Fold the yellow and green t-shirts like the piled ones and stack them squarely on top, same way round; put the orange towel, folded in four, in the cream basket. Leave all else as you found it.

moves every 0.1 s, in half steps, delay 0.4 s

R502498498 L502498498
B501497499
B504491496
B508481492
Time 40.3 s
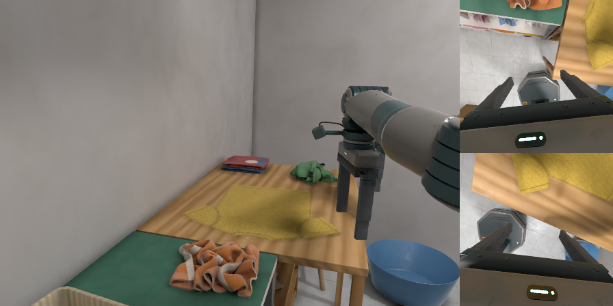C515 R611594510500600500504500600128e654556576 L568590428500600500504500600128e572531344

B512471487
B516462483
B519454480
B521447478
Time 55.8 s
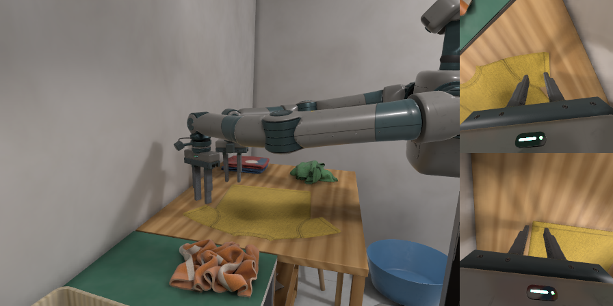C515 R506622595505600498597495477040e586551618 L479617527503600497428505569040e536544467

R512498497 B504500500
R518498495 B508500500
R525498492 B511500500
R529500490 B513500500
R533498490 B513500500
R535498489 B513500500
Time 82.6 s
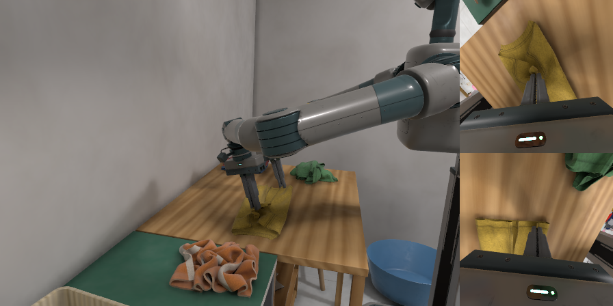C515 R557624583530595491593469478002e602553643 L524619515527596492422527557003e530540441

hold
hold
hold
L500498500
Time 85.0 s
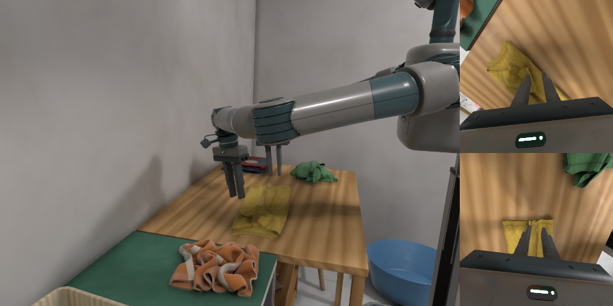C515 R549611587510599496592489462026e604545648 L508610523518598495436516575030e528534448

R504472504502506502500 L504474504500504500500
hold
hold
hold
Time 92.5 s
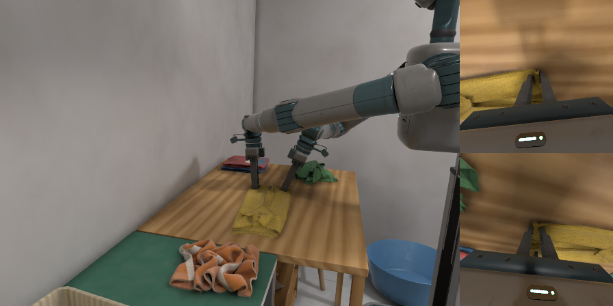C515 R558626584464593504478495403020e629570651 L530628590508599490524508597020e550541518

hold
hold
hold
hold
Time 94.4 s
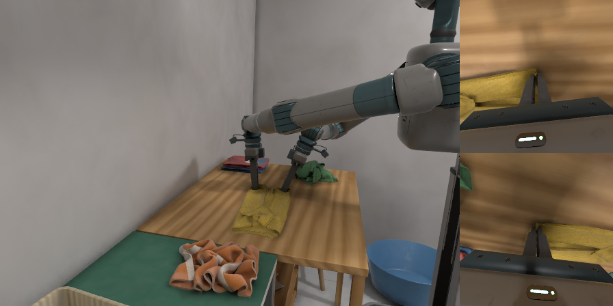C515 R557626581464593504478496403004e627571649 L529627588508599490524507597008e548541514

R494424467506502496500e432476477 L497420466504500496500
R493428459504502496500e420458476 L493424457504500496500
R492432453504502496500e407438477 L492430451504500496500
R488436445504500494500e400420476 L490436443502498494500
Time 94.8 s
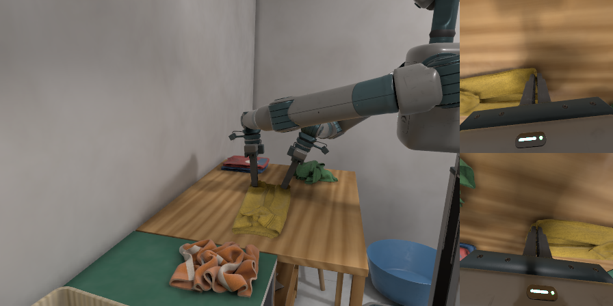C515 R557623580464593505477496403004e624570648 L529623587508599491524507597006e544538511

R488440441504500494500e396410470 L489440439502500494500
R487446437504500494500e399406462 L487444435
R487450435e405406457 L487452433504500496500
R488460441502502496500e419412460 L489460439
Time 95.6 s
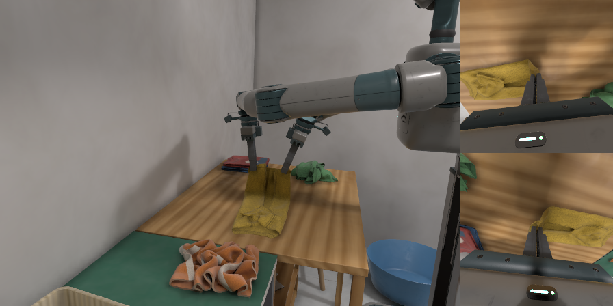C515 R553601565469594510476502403004e596550638 L525601571512599495524502597004e532528490

hold
R502498498
hold
hold
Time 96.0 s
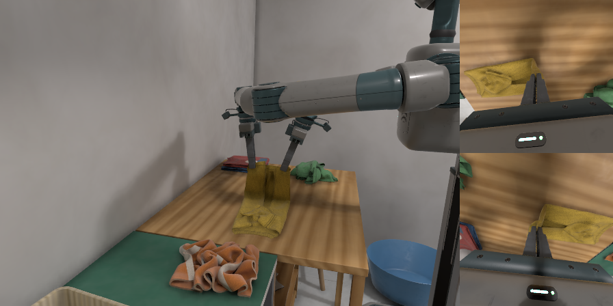C515 R552598558470595511476503403004e587540634 L524597565513599497523500597004e530527483

hold
L502500500
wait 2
R499492488 L499492488
R496486474502502498500e474474478 L496486474
R490478453e455456458 L492476453502498498500
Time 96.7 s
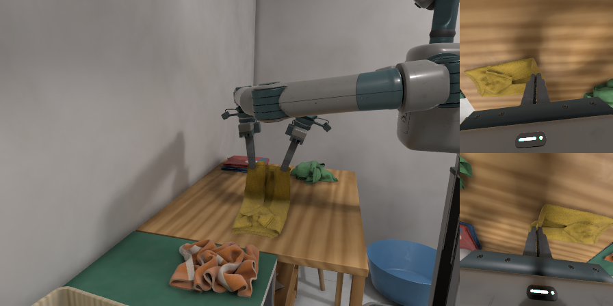C515 R552597558470595511476503403004e587540634 L524597565514599497523500597004e530527483

R487472435504500496500e440436441 L489472437504500496500
R486474425504500496500e437434429 L484474423504498496500
R484478419504500496500e440446419 L484478419504500496500
R484484419502502496500 L484484417504500496500
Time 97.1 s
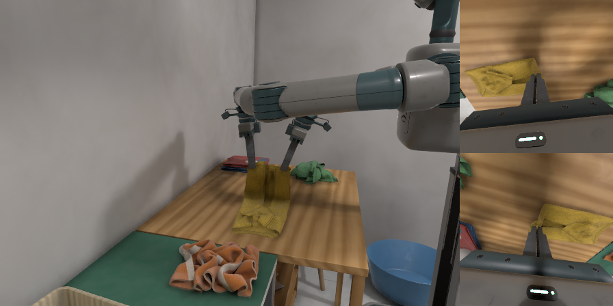C515 R551597557470595511476503403004e586539632 L524597564513599497523500597004e529526481

R484488419502502496500 L484488417504500496500
R482492418502502496500e456468414 L482492416
R484496417e459460411 L482494416502500496500
R482498416504500498500 L484498417502500496500
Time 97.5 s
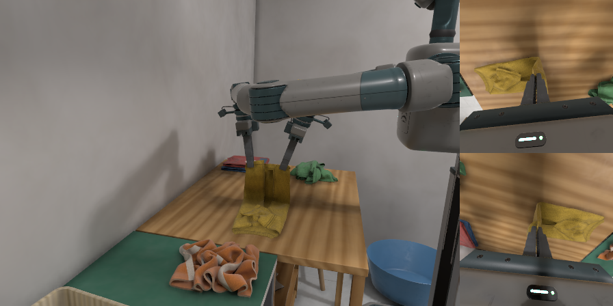C515 R549593546472595513475506403004e576529621 L521593553515599499523498597004e527525470

R484502419 L484502417502500496500
R482508420502500498500 L484510419502500496500
R484514421502500498500 L484516419502500496500
R484520423502500496500 L484522421502498496500
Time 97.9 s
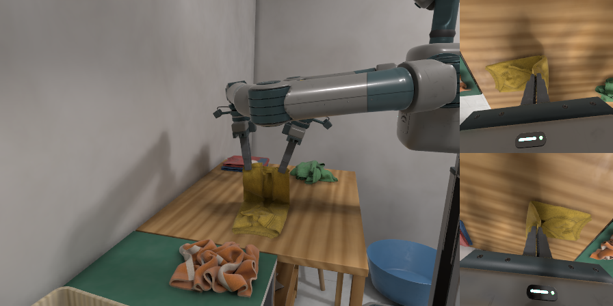C515 R546592533474595515475508404004e569525607 L518592540516599501523495597004e526525456

R484524423 L484524423504498496500
R486530425502500498500 L486528425
R486536427504500498500 L488534427504500498500
R487542431504500498500 L487542431502500498500
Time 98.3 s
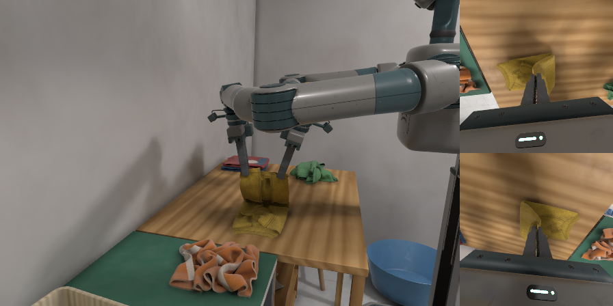C515 R543593520475596517475510404004e564524593 L515593526519598503523493597004e527526443

R487546435504500496500 L487546435504500496500
R488552441 L487554439
R490558445502502498500 L488558443504500496500
R492564453504502498500 L492564451
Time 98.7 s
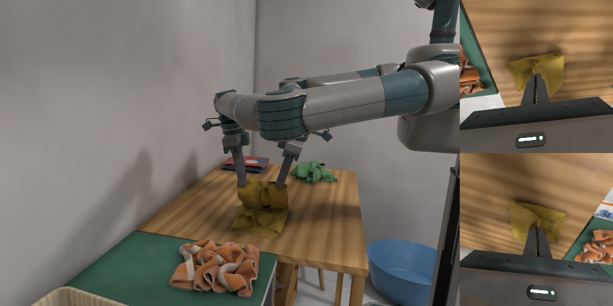C515 R540598508477596518475512404004e562527579 L512598514520598505522490597004e529529431

R493566459 L493568459504500498500
R496560472504500498500e516546453 L496562470504500498500
R498550480502500498500e515542467 L498550480504498498500
R499532490 L499530490
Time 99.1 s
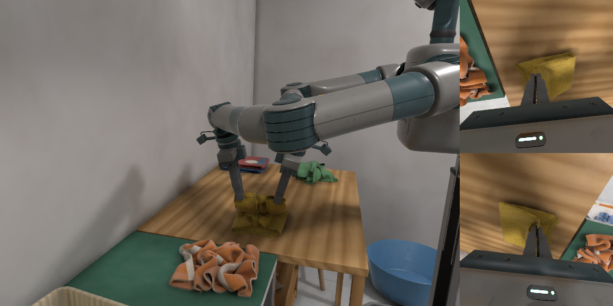C515 R538606497480596521475515404004e563532567 L510606503522597507522488597004e532533422

L500514496
hold
hold
hold
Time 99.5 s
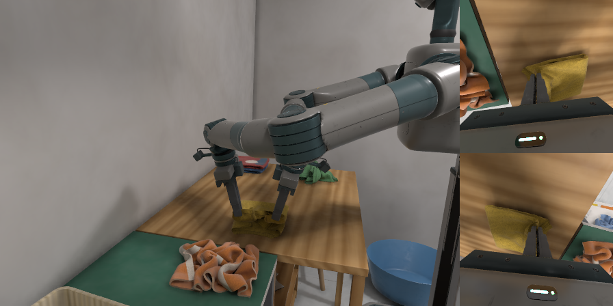C515 R536616492481596523474518405004e565538559 L509617497524597509522486597004e535538419

hold
hold
R504498502 L504498504
R504498504
L504496504
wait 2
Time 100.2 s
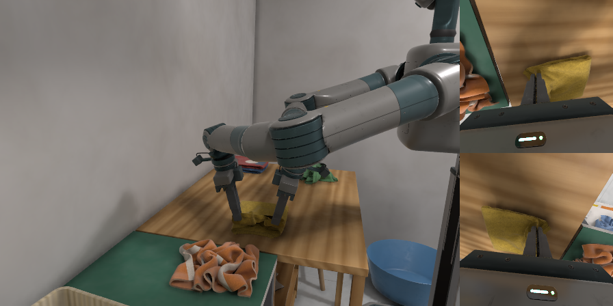C515 R536619491481596523474518405004e565540558 L508619497524597510521485597004e536539418

hold
hold
hold
R500506498504500496500 L500506498504500498500
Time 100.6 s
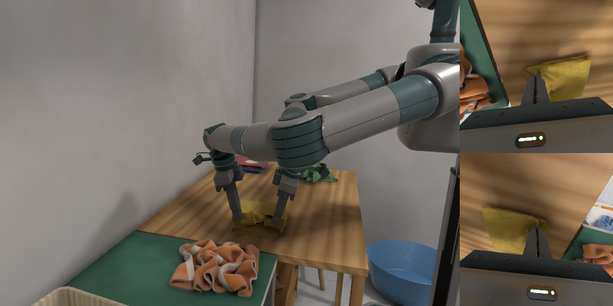C515 R536619491481596523474518405004e565540558 L509619497524597510521485597004e535539418

R498514494508500495500 L500516496508500497500
R497522490511502493500e512518453 L499524492510500495500
R497522488511502493500e516526451 L499524490512500495500
R501516492 L498516494
R502508496504500498500
hold
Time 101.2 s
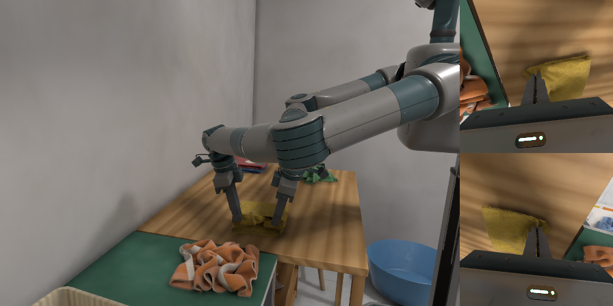C515 R536620491483595525475520405004e566540556 L509620497525596511521483596004e536540418

hold
hold
hold
R500498498500500500524 L499500492500500500524
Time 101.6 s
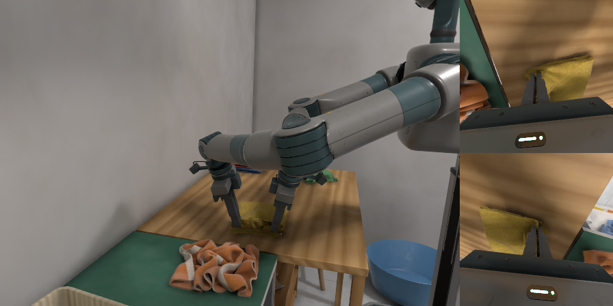C515 R536623489486595529474525407004e568544550 L508623496527595516521478595004e537542416

R500498496 L497500488
L497500488
hold
hold
hold
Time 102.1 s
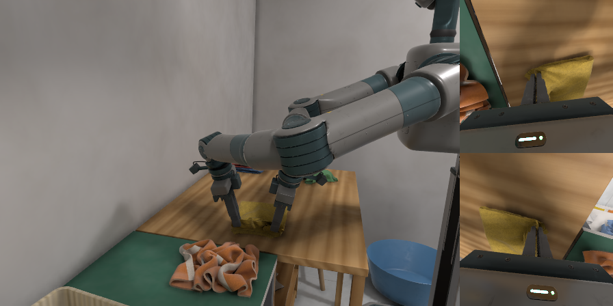C515 R535623489486595529475525407019e568544550 L508623496527595516521478595004e537542416

hold
hold
hold
R502490500498500500500 L502488498
R502480498494500502500 L502478498498500502500
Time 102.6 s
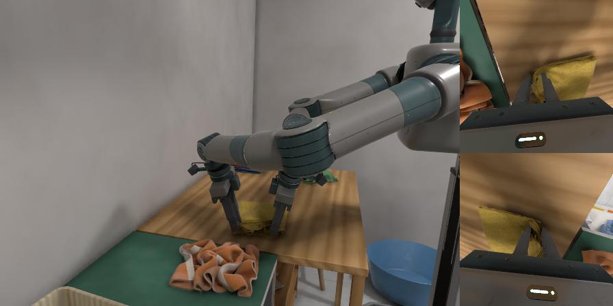C515 R535623489486595529475525407028e568544549 L507624494527595516521478595028e538542415

R502464500490498501500 L500462498494500504500
R504454502488498501500 L502452500492500505500
R505450512486498501500 L505450508489500507500
R509454519488500499500e490490547 L509452519489502507500
R508464525490500499500e492496548 L510462525490502505500
R508472525 L510472525
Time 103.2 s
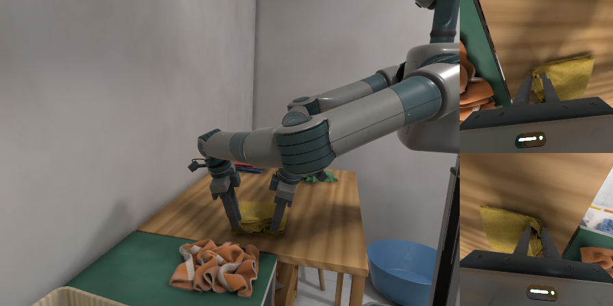C515 R535620488486595526475522406028e567543551 L507620493526595515521479596028e538541414

L507482517496500502500
L505490508498500502500
hold
R504498502
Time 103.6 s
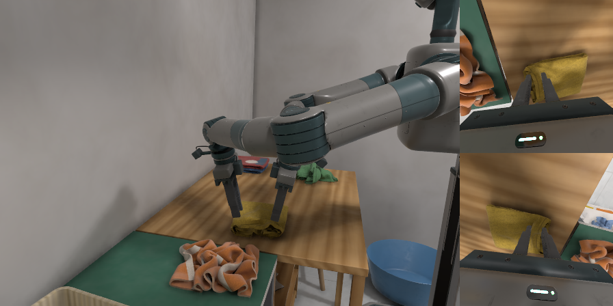C515 R536613491485597520475516404028e565540559 L508613496523597509522486596028e536537416

hold
hold
R504498504 L502498504
R505498508 L503498508 B500503500
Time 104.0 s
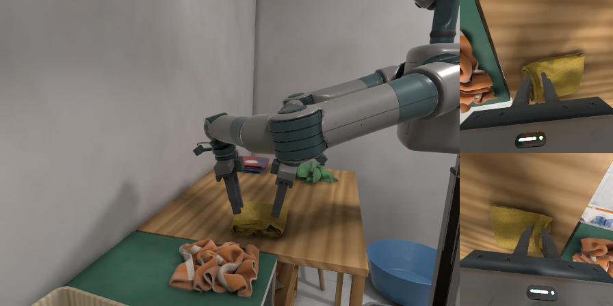C515 R536612492485597519475515404028e565540562 L508612497523597508522487597028e535536418

R507498513 L507498515 B500506500
R509498519 L509498519 B500510500
R510500525 L510498525 B500512500
R512498531 L512498531 B500513500
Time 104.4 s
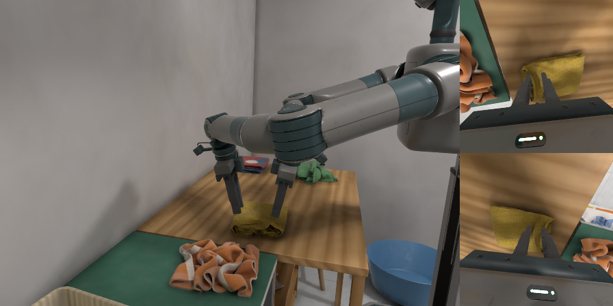C515 R536612493485597519475515404028e565540563 L508612498523597508522487597028e535536418

R513498535 L513498535 B500514500
R513498537 L513498537 B500514500
R513498535 L513498535 B500514500
R512498531 L512498531e492498525 B500512500
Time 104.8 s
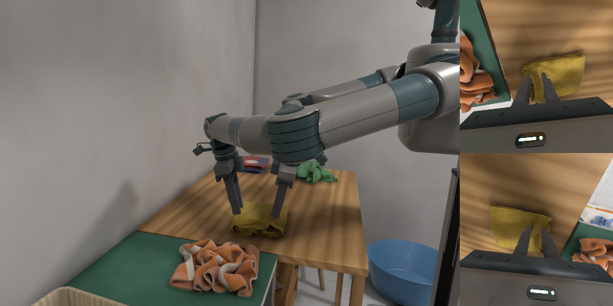C515 R536612492485597519475515404028e564540562 L508612497523597508522487597028e533536416

R512498527 L510498527 B500510500
R508498523 L508496521 B500507500
L507496515 B500504500
hold
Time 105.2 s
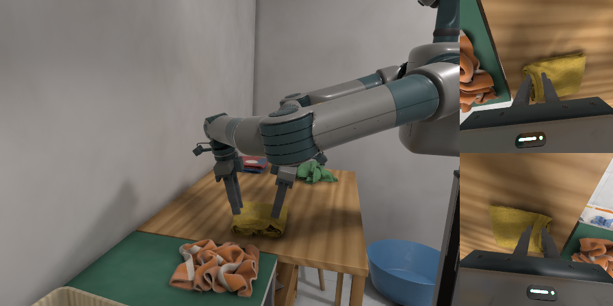C515 R536612491485597519476515404028e562540562 L508612496523597508522487597028e530537415

R504498504 L504498504
hold
hold
hold
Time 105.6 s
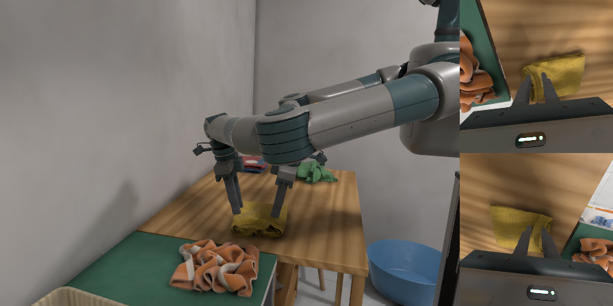C515 R536612492485597519476515404028e561540563 L508612497523597508522487597028e528536415

R500500494500498500532 L500500496498498500532
R497504488500496500500 L499502490498496500500
R494510477500492500500 L497510482496492502500
R492516469498490498500 L496516476494490502500
R494524469 L498524478494490502500
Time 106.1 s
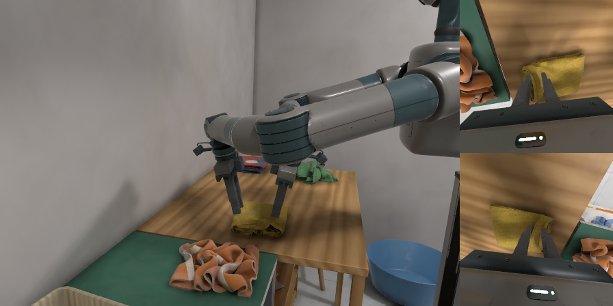C515 R536612492485597519475515404028e561540563 L508612497523597508522487597028e528536415

R496530474498492500500 L497530482496492502500
R497538486 L501538488
R498540494 L502540494
R502536498 L504536498
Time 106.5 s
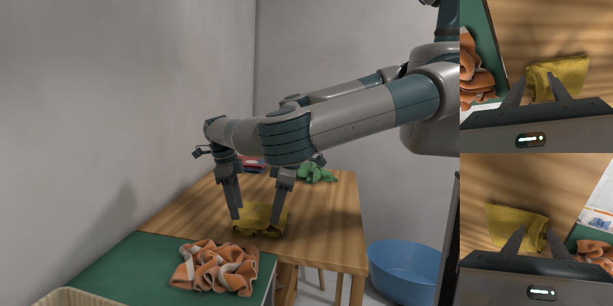C515 R535614489485597518480515403060e561541560 L508614494522597507518489598060e528537414

R502528500500500500500 L504528500
R502516500 L502518500
R502508500
hold
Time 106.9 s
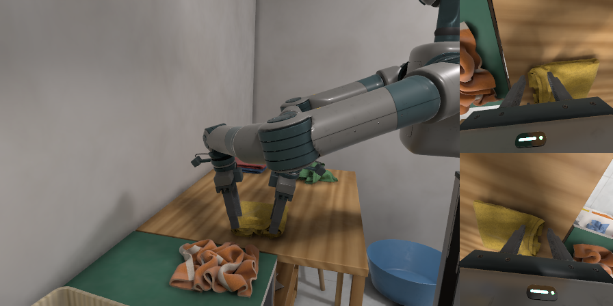C515 R534620486485597518482515403060e562544557 L507620492522597506516491598060e529539413

hold
hold
hold
R502498502
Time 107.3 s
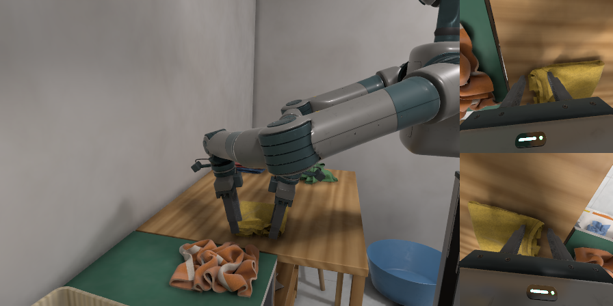C515 R534623486485597518482515403060e563546556 L507623492522597506516491598060e530541413

R502500502 L504500502
R502502504 L504504502
R502506504 L504506502
R502506502 L504508500
R500506502 L504508500
R500506502 L506508500
R500506502 L506508502
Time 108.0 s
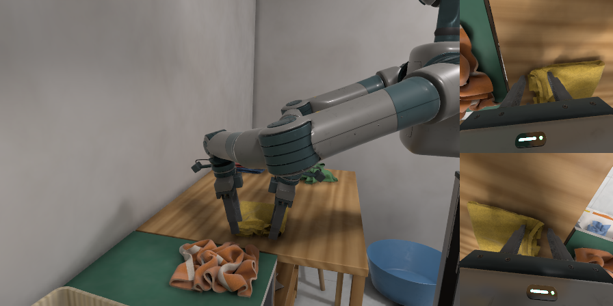C515 R534624486485597518482515403060e563546556 L508624492522597506516491598060e530541413

R502506502 L504508502
R502508502
R502508502
R500508502
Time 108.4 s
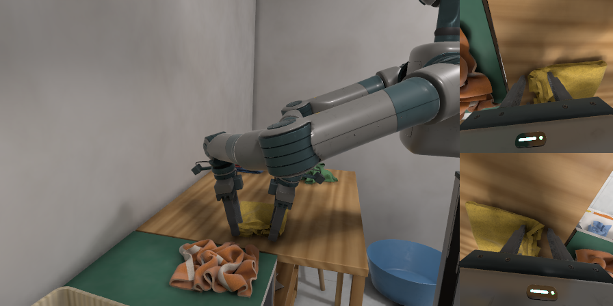C515 R534625486484597518482515403060e563547556 L508625492522597506516491598060e530542414

L502502500
L502504500
R502506502
L502504502
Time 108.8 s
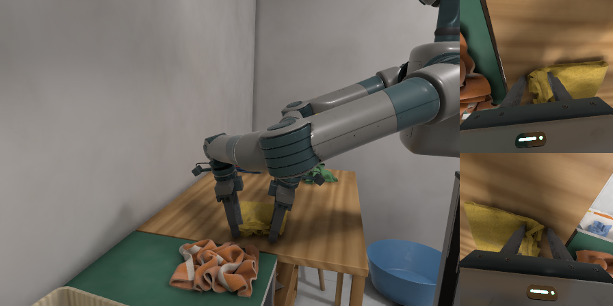C515 R534626486484597518482515403060e563547556 L508626493523597506516491598060e530543414

hold
hold
hold
R502504504500500498485 L504502502502500502484
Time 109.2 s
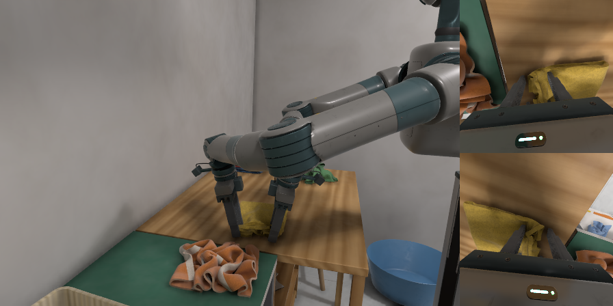C515 R534626486484597518482515403059e563547556 L508626493523597505516491598060e530543414

R503504510504502498500 L503502508504498502500
R505504516506502496500 L505502514508498503500
R505502516506502496497 L505502512
hold
L504504506
hold
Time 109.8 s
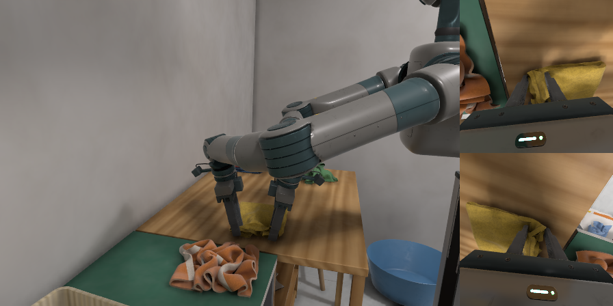C515 R534626487484597518482515403045e563547556 L508627493523597506516490598044e530543414

hold
hold
hold
hold
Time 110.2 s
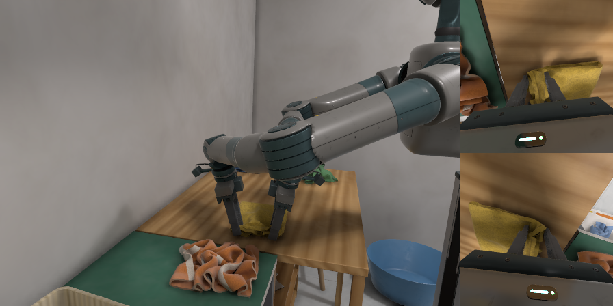C515 R534626487484597520482517403042e563547556 L508627494524597508515488598044e530544414

R501502508502502498490 L504502502502500502490
R503504514506502498490 L505504508506498502490
R503502516510502497496 L505504512510498501493
R505502514 L505504512
R503502510506502496500 L503504508506498502500
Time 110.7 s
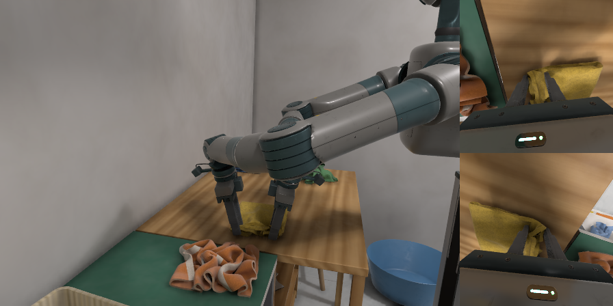C515 R534626488484597520482517403042e563547556 L508627494523597508515488598044e530544414

hold
L504504504
hold
L504504502502498502503
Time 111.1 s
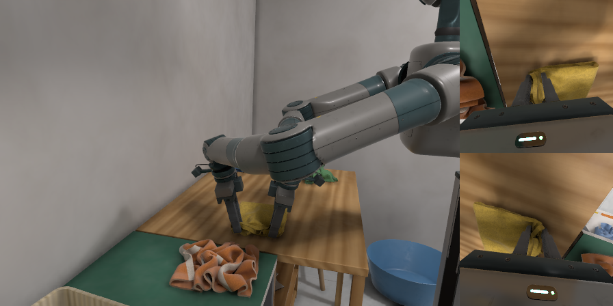C515 R534626489485596524482521404029e563547555 L509627496524596512514484598027e531544414

hold
hold
L504504500500500504500
hold
hold
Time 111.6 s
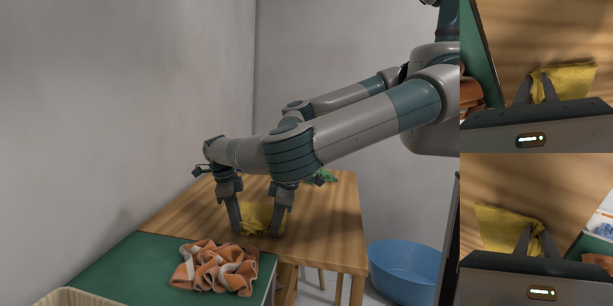C515 R534626489485596525481522404029e563547554 L509626496524596513514483598030e531545413

hold
R503504510502502496490 L504506504502498502490
R505504516506502496490 L505504510504498502490
R505504514506502496496 L505504512506498502493
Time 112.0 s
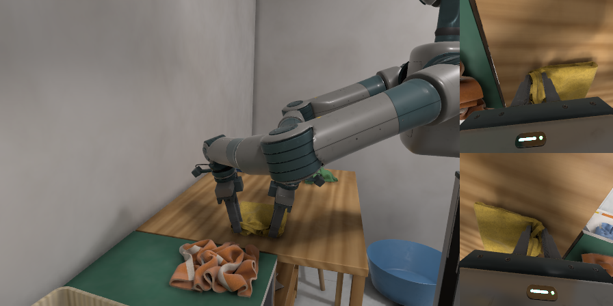C515 R534626489485596525481522404029e563546554 L509626496524596513514483598030e531545413

hold
R503504508
hold
hold
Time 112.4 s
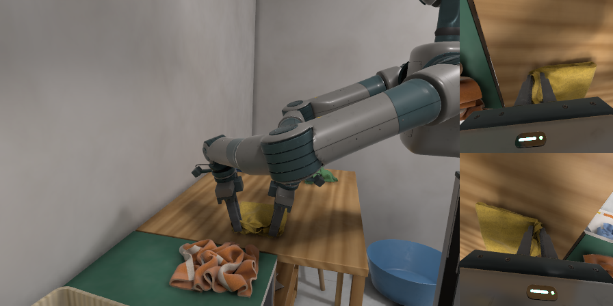C515 R534626490485595526481523405019e563546554 L509627497524596514514483597021e531545413

hold
R502504504 L502504502502498502503
hold
hold
L502504500500500504497
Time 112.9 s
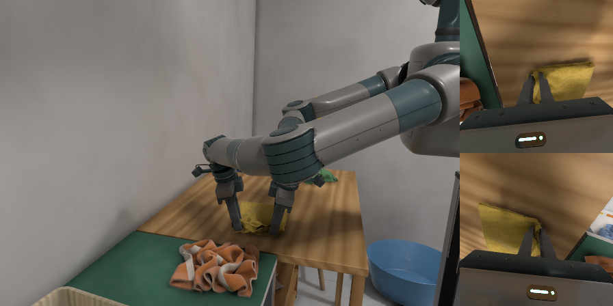C515 R535626491485595528481525405016e563546554 L509626498525596515514481597015e531545413

hold
hold
hold
R504504506498502498492 L504504504500498502492
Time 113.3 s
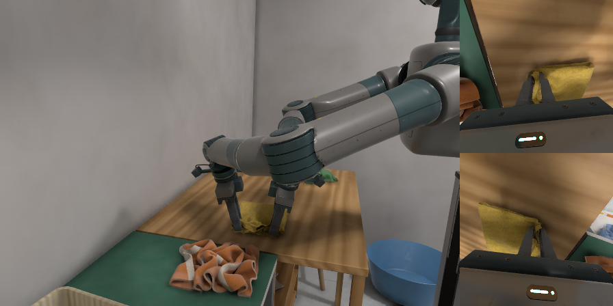C515 R535626491485595528481525405016e563546554 L509626498525596516513480597018e531545413

R503504510498502498492 L504506506500498502492
R503504510 L503506508
hold
R503504508500500498500
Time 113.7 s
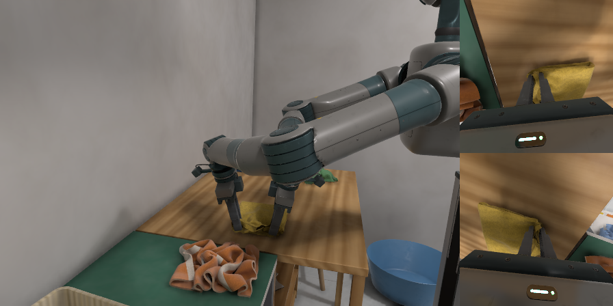C515 R535626491485595528481525405016e563546554 L509626498525596516514481597016e531545413

hold
hold
R502504504
hold
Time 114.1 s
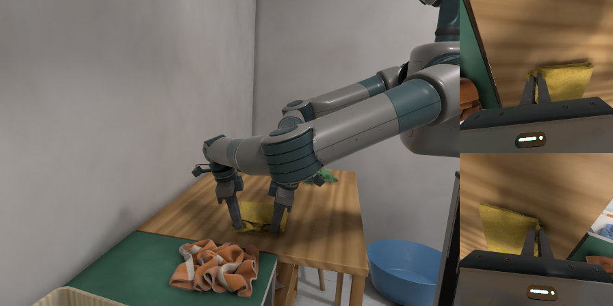C515 R535626492486595528480525405009e563546555 L509626498525596515513481597007e531545414

hold
R502496504 L504498502
R502488506498500498500 L504490502498500504500
R502476506496500500500 L504478504496502504500
R501466508494500500500 L506466506
R504458506494500500500 L506458506496502502500
R504456506494500500500 L506456506496502502500
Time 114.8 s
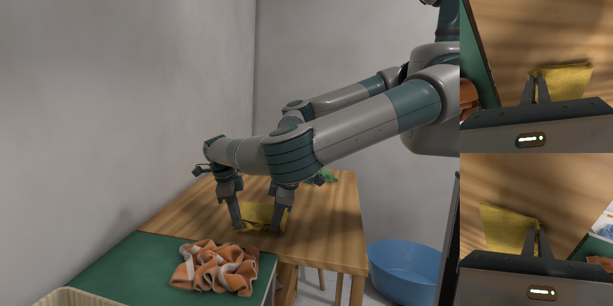C515 R535626492486595528481525405009e563546555 L509626499525596516513481597007e531545414

R504462504494500500500 L504462504496502502500
R504470504 L504468504496502502500
R504480502
L504488502
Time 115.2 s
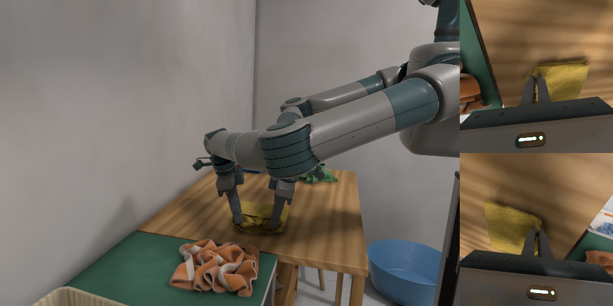C515 R535621493485595525481523404008e562544558 L510621499525596513514483598007e530543415

L502494500
R502498500
hold
hold
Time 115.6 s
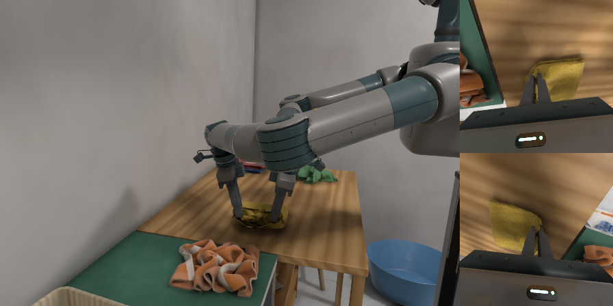C515 R535617494485596524481521404008e561541560 L510617500524596510515486598007e529540416

R504488504498500500500 L504488504
R505476508496500500500 L503476508
R507458517496500502500 L505458516
R508446523494500502500 L506444523498500502500
R508440529494500504500 L508438529
